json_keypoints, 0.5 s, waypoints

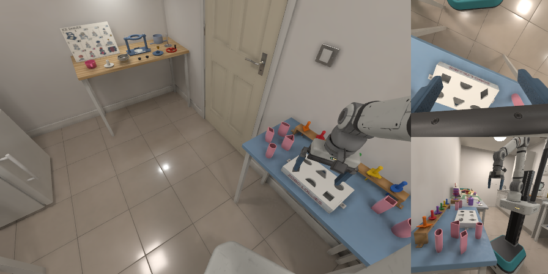R 428 8 277, 0 0 -100, -1 100 0, 110. Base. Head 27 47. Camera -7 184 770, 61 31 -72, 45 -89 0
{"arm": {"points": [427.7, 7.8, 397.0, 428.3, -57.1, 276.9, 427.2, 72.9, 277.0]}, "base": [0.0, 0.0, 0.000], "head": [0.469, 0.812]}

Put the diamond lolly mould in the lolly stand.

{"arm": {"points": [428.8, 7.3, 396.7, 428.9, -57.6, 276.6, 428.9, 72.4, 276.7]}, "base": [11.6, 2.5, 0.083]}
